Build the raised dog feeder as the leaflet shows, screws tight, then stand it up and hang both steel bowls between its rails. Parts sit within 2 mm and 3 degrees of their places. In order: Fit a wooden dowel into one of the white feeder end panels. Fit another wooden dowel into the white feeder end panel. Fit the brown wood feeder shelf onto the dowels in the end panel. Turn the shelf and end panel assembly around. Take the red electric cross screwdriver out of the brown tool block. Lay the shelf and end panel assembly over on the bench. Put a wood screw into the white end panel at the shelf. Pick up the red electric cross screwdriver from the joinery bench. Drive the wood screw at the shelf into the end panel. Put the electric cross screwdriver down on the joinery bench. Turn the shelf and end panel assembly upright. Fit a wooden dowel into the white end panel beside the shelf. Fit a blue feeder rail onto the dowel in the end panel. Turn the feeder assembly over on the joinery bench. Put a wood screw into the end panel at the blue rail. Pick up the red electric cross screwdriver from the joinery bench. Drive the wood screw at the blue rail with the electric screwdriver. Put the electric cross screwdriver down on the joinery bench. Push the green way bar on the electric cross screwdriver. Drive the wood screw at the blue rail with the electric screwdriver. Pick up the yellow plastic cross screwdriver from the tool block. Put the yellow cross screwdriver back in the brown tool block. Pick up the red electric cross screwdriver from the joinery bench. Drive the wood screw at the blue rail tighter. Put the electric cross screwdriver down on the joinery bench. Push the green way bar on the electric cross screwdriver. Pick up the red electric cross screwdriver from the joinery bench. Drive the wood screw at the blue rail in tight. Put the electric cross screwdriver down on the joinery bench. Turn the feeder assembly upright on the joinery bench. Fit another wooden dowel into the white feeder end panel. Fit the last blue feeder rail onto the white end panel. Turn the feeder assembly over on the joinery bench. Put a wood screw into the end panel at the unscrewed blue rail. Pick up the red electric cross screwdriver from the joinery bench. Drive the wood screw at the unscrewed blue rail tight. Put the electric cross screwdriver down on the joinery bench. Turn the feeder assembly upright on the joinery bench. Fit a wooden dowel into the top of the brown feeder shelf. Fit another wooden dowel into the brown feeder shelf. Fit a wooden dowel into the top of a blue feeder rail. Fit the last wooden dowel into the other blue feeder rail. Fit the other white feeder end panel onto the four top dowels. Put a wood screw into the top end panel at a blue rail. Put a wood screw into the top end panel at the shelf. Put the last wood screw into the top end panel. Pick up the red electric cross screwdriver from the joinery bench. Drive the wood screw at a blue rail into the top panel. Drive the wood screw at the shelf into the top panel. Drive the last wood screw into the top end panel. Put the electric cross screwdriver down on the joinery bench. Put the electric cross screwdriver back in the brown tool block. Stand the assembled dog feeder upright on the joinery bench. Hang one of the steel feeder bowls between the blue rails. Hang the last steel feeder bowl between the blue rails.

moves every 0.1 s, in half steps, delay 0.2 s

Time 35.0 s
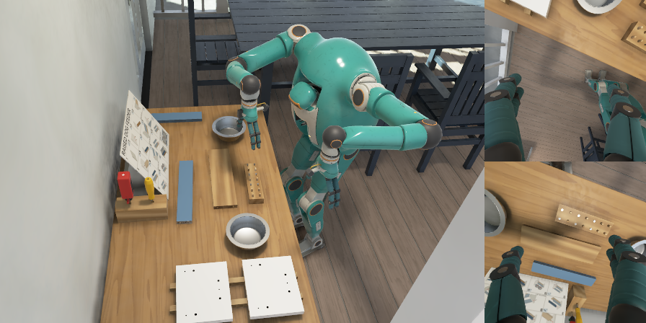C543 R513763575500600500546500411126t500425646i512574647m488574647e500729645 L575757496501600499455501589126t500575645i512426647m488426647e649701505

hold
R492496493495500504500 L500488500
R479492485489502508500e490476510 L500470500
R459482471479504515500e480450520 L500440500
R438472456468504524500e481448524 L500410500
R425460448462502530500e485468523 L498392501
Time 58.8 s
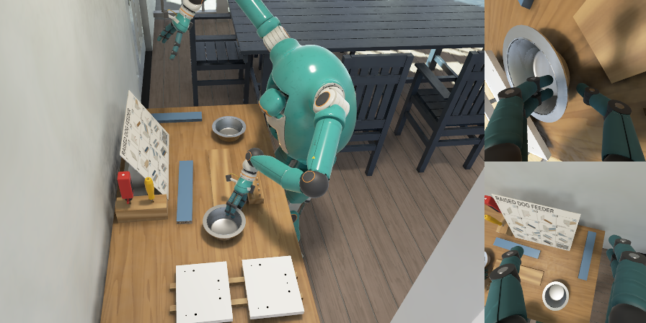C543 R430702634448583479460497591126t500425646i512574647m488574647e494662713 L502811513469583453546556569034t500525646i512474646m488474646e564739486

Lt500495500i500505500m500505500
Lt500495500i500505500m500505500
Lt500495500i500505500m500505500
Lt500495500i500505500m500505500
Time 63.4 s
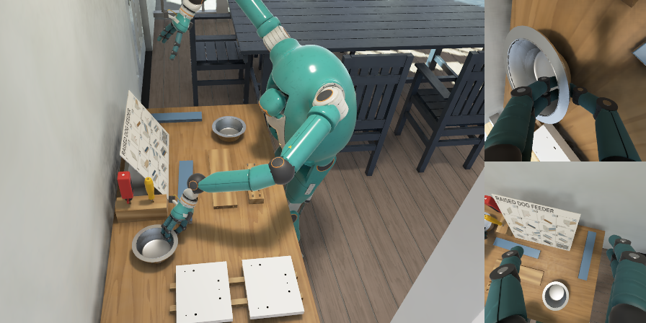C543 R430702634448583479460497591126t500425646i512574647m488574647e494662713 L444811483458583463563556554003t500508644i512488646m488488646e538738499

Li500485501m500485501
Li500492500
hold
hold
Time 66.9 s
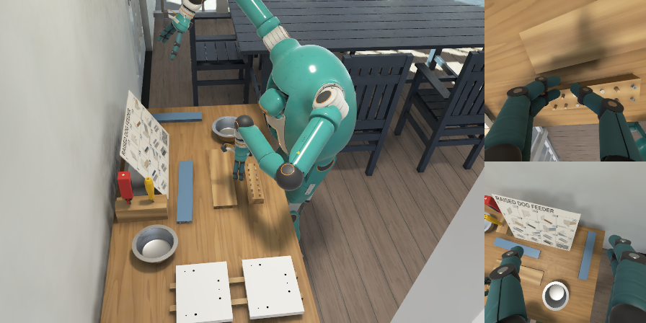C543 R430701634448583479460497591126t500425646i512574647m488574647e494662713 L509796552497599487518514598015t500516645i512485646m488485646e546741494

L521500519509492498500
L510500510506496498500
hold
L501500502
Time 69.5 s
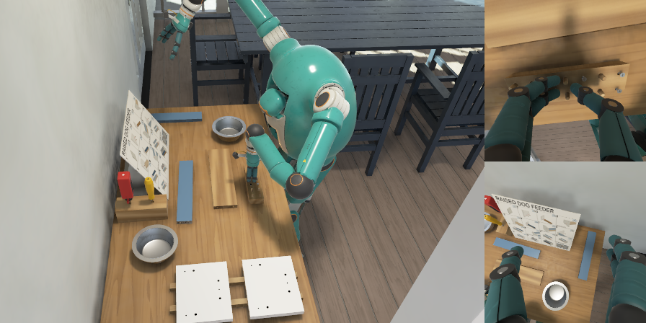C543 R430702634448583479460497591126t500425646i512574647m488574647e494662713 L519807558500600500507500600015t500516645i512484647m488485646e555750493

hold
L500502500
hold
hold
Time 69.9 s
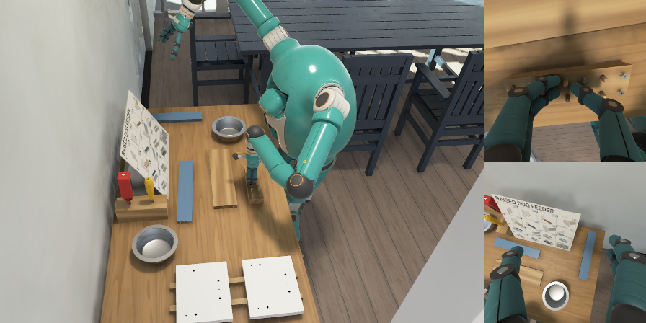C543 R430702634448583479460497591126t500425646i512574647m488574647e494662713 L519808558500600500507500600015t500516645i512484647m488485646e555750494

hold
Lt500495500i500505500m500504500
hold
Lt500495500i500505500m500504500
Lt500495500i500506500m500505500
Lt500495500i500505500
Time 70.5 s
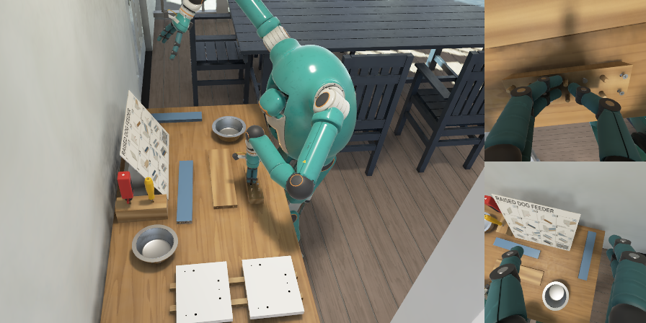C543 R430702634448583479460497591126t500425646i512574647m488574647e494662713 L519808558500600500507500600008t500512645i512488647m488488646e555750494

Lt500495500i500506500m500505500
Lt500501500i500500499m500505500
Lt500498499i500503499m500500499
Lm500499500
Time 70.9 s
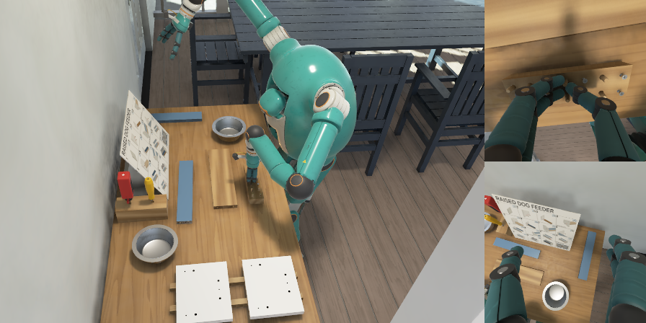C543 R430701634448583479460497591126t500425646i512574647m488574647e494662713 L519808558500600500507500600000t500509646i512491648m488493647e555750494

hold
Li500503499
hold
hold
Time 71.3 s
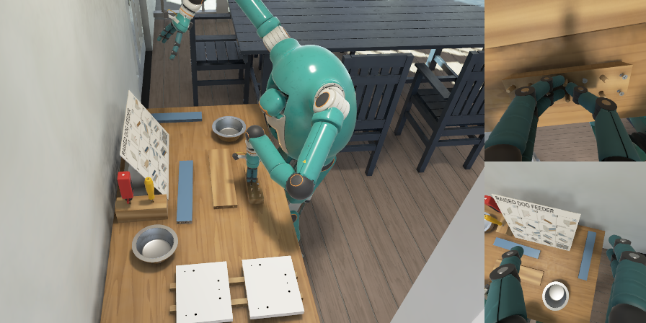C543 R430702634448583479460497591126t500425646i512574647m488574647e494662713 L519808558500600500507500600000t500509646i512491648m488493646e555750494

L500498500
L500496500
L500492500
L500488500
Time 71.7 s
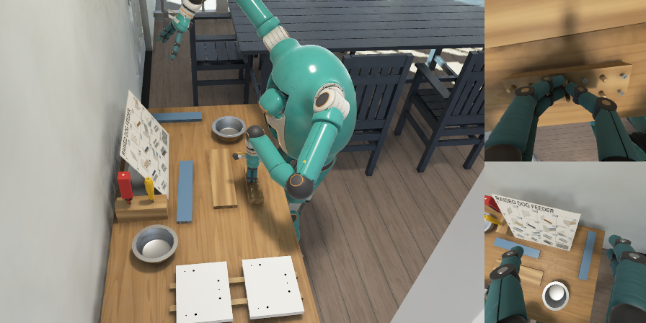C543 R430702634448583479460497591126t500425646i512574647m488574647e494662713 L519808558500600500507500600000t500509646i512491648m488492646e555750494

L500482500
L500480500
L500482500
L500486500
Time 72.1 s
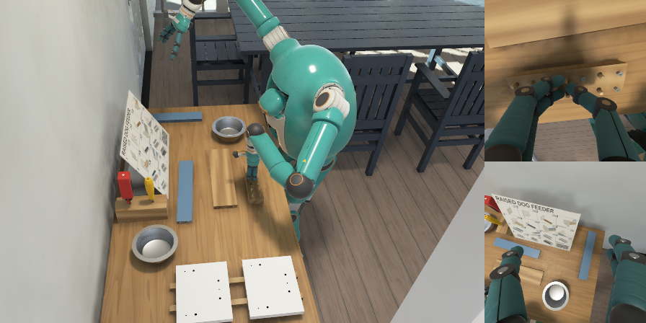C543 R430701634448583479460497591126t500425646i512574647m488574647e494662713 L519805558500600500507500600000t500509646i512491648m488492646e555749493

L500490500
hold
hold
hold
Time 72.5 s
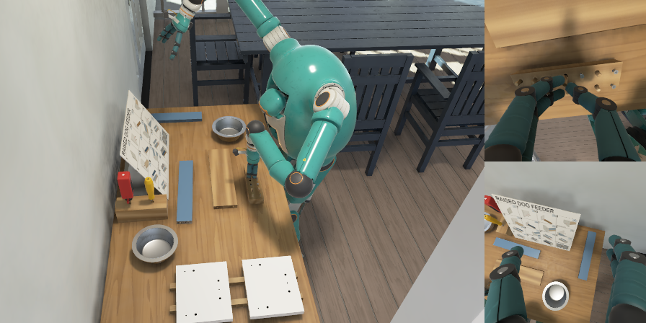C543 R430701634448583479460497591126t500425646i512574647m488574647e494662713 L519802558500600500507500600000t500509646i512491648m488492646e554748493

L500496500
L500488500
L500474500
L500464493500498500500
L501464472500492500500
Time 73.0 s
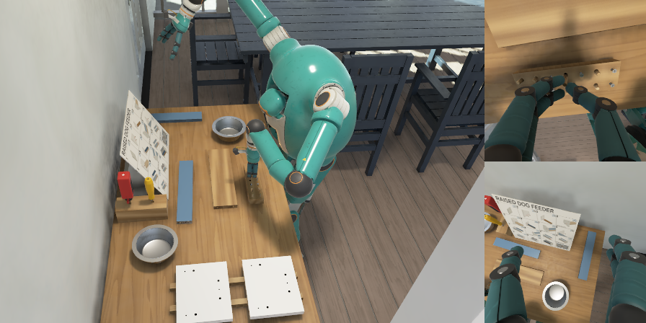C543 R430702634448583479460497591126t500425646i512574647m488574647e494662713 L519800558500600500507500600000t500509646i512491648m488492646e554747493

L505470449500486500500
L506482424502478499500
L506492404502472499500
L507496395500470500500
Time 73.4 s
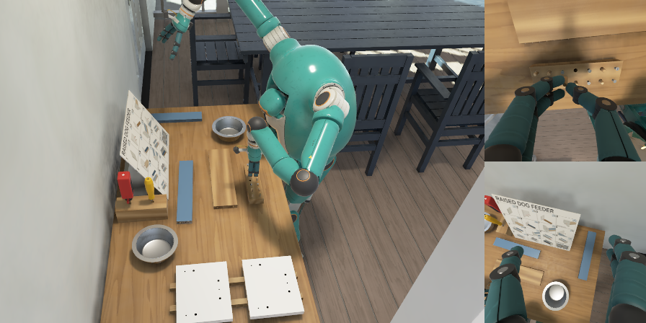C543 R430702634448583479460497591126t500425646i512574647m488574647e494662713 L520793551500600500499500600000t500509646i512491648m488492646e557741489

L507498395500470500500
L507498395500470500500
L507498395498470501500
L507496395498470501500
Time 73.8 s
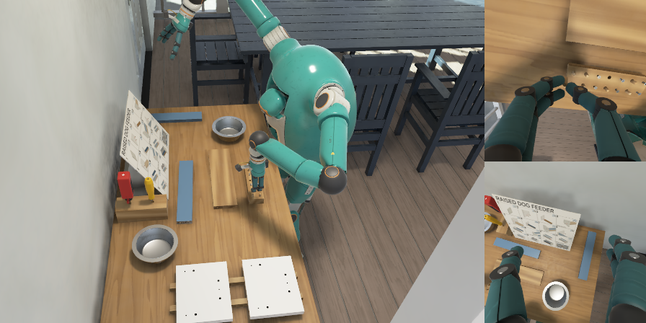C543 R430701634448583479460498591126t500425646i512574647m488574647e494662713 L521793528500600500477500597000t500509646i512491648m488492646e576730481

L509498397500470500500
L516498397500468500500
L523496399500468500500
L532494402500468500500
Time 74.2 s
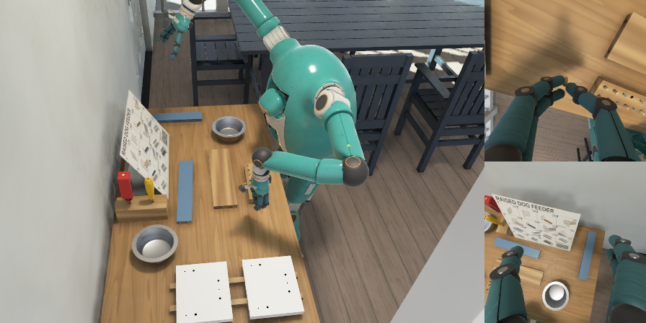C543 R430702634448583479460498591126t500425646i512574647m488574647e494662713 L524792505500600500455500589000t500509646i512491648m488492646e590718480

L536496404500466500500
L539496402500464500500
L539496404499466498500
L539496404499466498500
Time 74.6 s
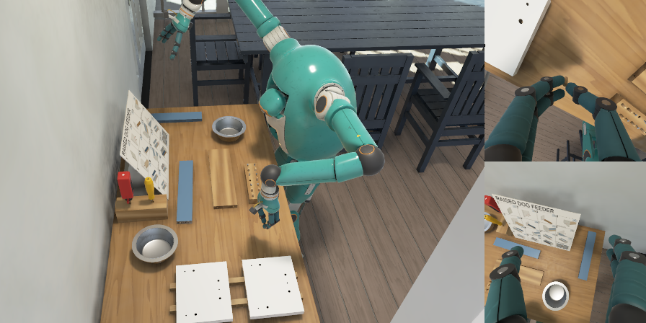C543 R430701634448583479460498591126t500425646i512574647m488574647e494662713 L531791484500600501434500575000t500509646i512491648m488492646e600708481

L539496404498466501500
L542498405498464501500
L539500407500466500500
L532512422500472500500
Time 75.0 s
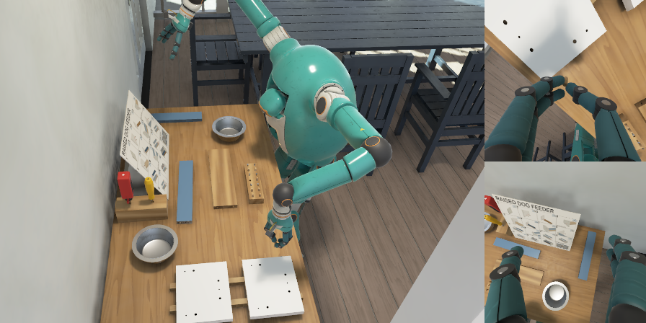C543 R430702634448583479460497591126t500425646i512574647m488574647e494662713 L541790461500600500415500553000t500509646i512491648m488492646e605700483

L523526443499480498500
L514530468499488498500
L505528486
L500518497
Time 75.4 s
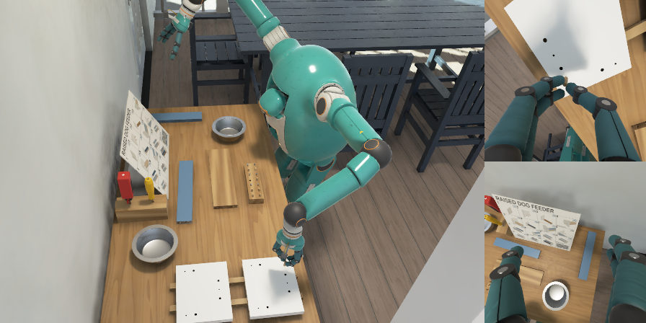C543 R430702634448583479460497591126t500425646i512574647m488574647e494662713 L546793448500600500408500539000t500509646i512491648m488492646e604703483

L498508501
hold
hold
L500500500
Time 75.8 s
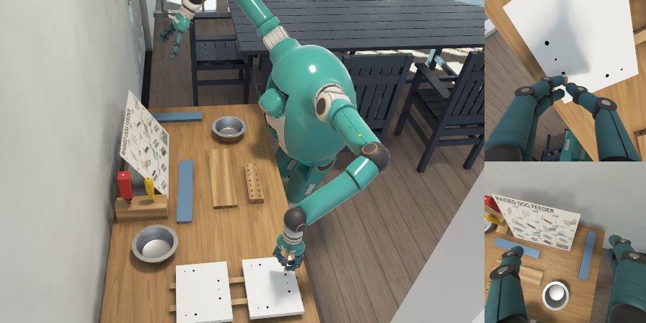C543 R430701634448583479460497591126t500425646i512574647m488574647e494662713 L546797447501600500408500538000t500509646i512491648m488492646e604706482

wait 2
L502508499
L504516495
L505520494
L505520494
L502514496
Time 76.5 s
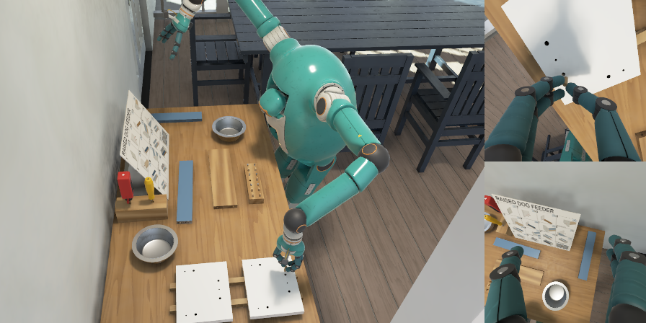C543 R430702634448583479460497591126t500425646i512574647m488574647e494662713 L547798447500600500408500539000t500509646i512491648m488492646e604707482

L502506499
hold
hold
hold
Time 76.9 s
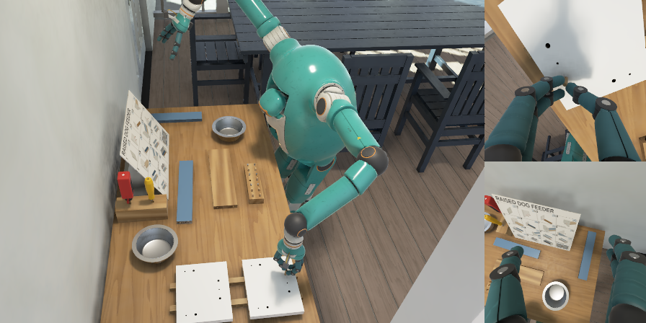C543 R430702634448583479460497591126t500425646i512574647m488574647e494662713 L547801446501600500408500539000t500509646i512491648m488492646e603709482

L500502500
L500504503
L500506503
L501508502
L501508502
L501508502
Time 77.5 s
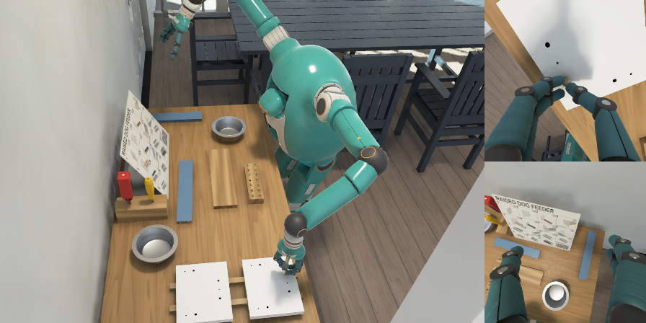C543 R430702634448583479460497591126t500425646i512574647m488574647e494662713 L547802446500600500408500539000t500509646i512491648m488492646e603709482

hold
L500504500
hold
hold
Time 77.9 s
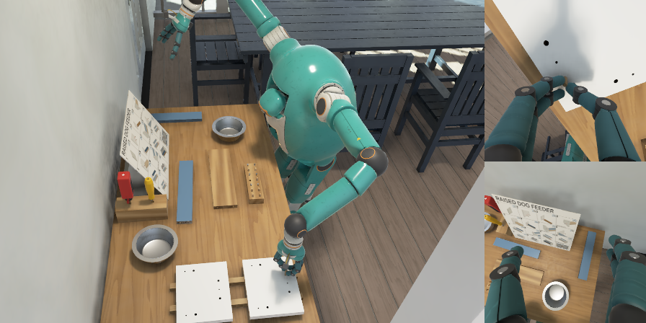C543 R430701634448583479460497591126t500425646i512574647m488574647e494662713 L547803447500600500408500539000t500509646i512491647m488492646e603710482

hold
Lt500499500i500502500
Lt500499500i500501500
Lt500502500i500498500m500498500
Lt500503500i500497500m500497500
Lt500504500i500496500m500495500
Lt500507499i500492499m500492500
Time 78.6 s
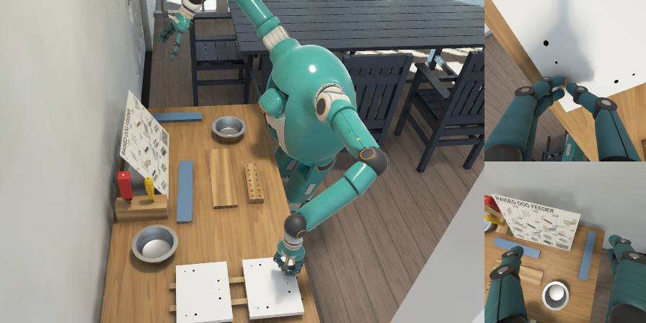C543 R430702634448583479460497591126t500425646i512574647m488574647e494662713 L547803447501600500408500539004t500511646i512490648m488491646e603710481

Li500494499
hold
hold
hold
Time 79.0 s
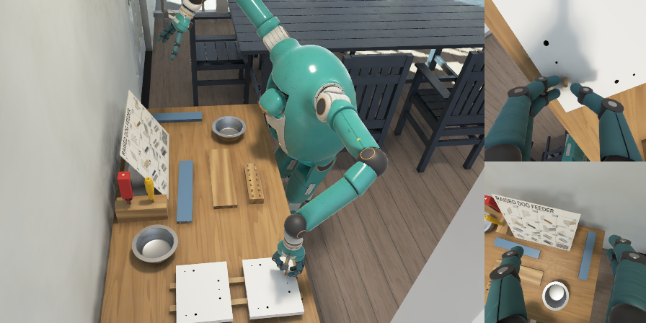C543 R430701634448583479460497591126t500425646i512574647m488574647e494662713 L547803447501600500408500539016t500517645i512484647m488484646e603710481

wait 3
L500496500
L500488500
L500476500
L500470500
L500470500
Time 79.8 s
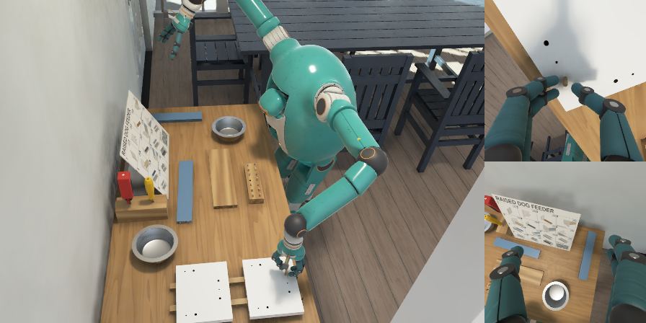C543 R430702634448583479460497591126t500425646i512574647m488574647e494662713 L547802447501600500408500539018t500518645i512483647m488483646e603710482

L500478500
L500488500
hold
hold
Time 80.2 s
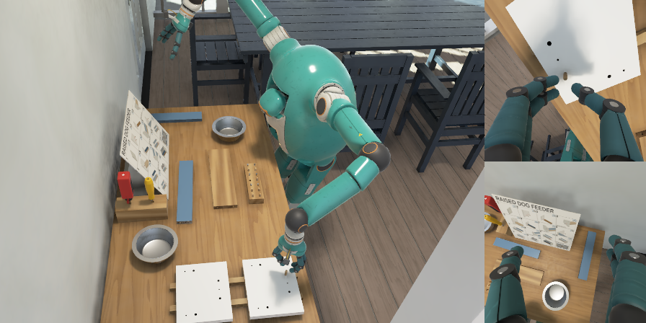C543 R430701634448583479460497591126t500425646i512574647m488574647e494662713 L547796447500600500408501539018t500518645i512483647m488483646e604705482

hold
hold
Rt500508500i500492500m500492500 L503490518503500500500
Rt500512500i500488500m500488500 L504480539507500500500
Rt500511500i500489500m500489500 L507464567512500499500
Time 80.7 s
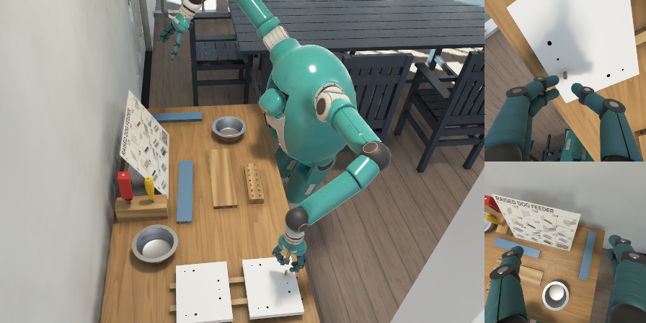C543 R430702634448583479460497591126t500425646i512573647m488573647e494662713 L547796447500600500408500539018t500518645i512483647m488483646e604705482

Rt500509499i500490499m500490499 L509452593517500500500
Rt500507500i500489500m500489500 L508444606520500500500
Rt500506500i500489500m500489500 L509442610522500499500
Rt500506500i500488500m500488500 L510442612522500499500e515436531
